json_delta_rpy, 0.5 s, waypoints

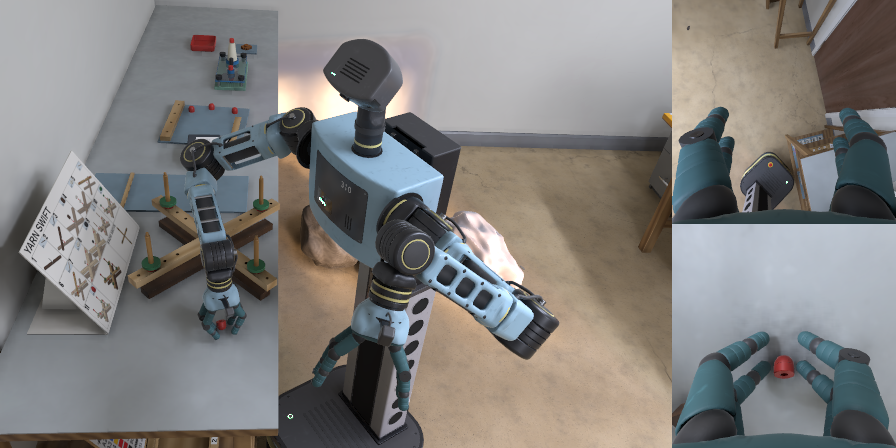R 374 -83 22, 2 10 -100, 99 -17 0, 29, tips 19 -23 131, 19 22 131, -19 22 131, -19 -23 131. L 402 471 435, 42 24 -88, 73 -67 16, 112, tips 19 66 131, 19 -66 131, -19 -66 131, -19 66 131. Base. Camera 810 906 1196, -48 -63 -61, -83 56 7

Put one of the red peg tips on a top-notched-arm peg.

{"right": {"position": {"x": 0.2, "y": 0.1, "z": -0.5}, "rotation": {"roll": 0.1, "pitch": 0.0, "yaw": 0.0}, "grip": 0.11, "thumb": {"thumb_x": 0.0, "thumb_y": 8.9, "thumb_z": 0.0}, "index": {"index_x": 0.0, "index_y": -9.2, "index_z": 0.0}, "middle": {"middle_x": 0.0, "middle_y": -6.4, "middle_z": -0.4}, "ring": {"ring_x": 0.0, "ring_y": 4.5, "ring_z": 0.1}}}
